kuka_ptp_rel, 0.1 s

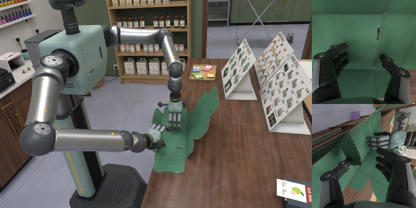R joints 66 69 -100 113 -17 17 52, 469 -135 82, 20 82 -53, 12 52 85, 61, tips 0 -40 145, 23 38 146, 0 38 146, -23 38 146. L joints 85 20 -107 92 -71 -5 74, 503 71 20, 0 -1 -100, -3 100 -1, 80, tips 0 50 145, 23 -48 147, 0 -48 147, -23 -47 147. Torso joints 743. Base. Camera 707 -989 819, -24 82 -53, 97 23 -8

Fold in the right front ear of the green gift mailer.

R: PTP_REL {A1 0.41, A2 -2.04, A3 0.19, A4 -0.83, A5 -1.28, A6 0.63, A7 -0.72}
R: GRIP(59.7)
L: GRIP(65.3)
